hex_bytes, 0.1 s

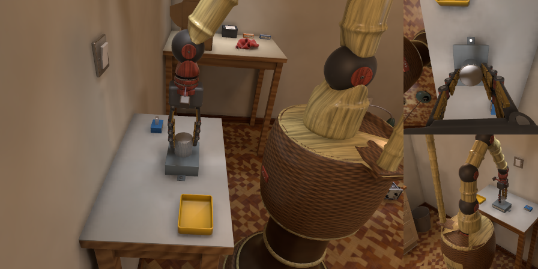R -25 474 693, -1 100 0, -100 -1 -5, 54. Camera 566, 3 55 84, 100 -6 0

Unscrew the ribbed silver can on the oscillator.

7F87FD80280D7FD800E4C
